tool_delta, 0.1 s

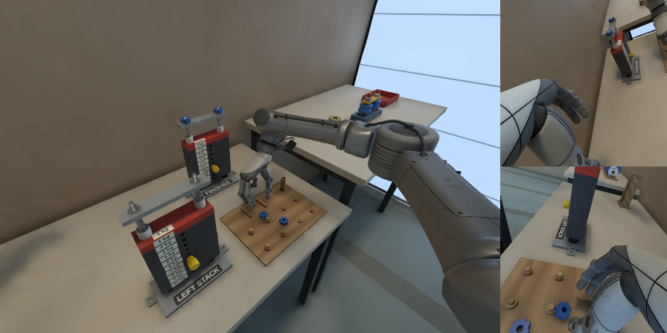R 33 494 502, 21 94 -28, -89 7 -45, 41, tips 14 22 134, 25 79 135, 7 80 135, -11 44 72. L -501 196 304, 1 100 -1, -24 -1 -97, 62, tips 12 -12 134, 26 -90 135, 7 -90 135, -11 -43 71. Base. Head -11 36. Camera 568, 0 59 81, 100 0 0

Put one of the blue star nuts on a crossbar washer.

R497501506500500500501t500500500m500500500r500500501 L500500500500500500499t499500500i500500500m500499500r500500500 B500500500
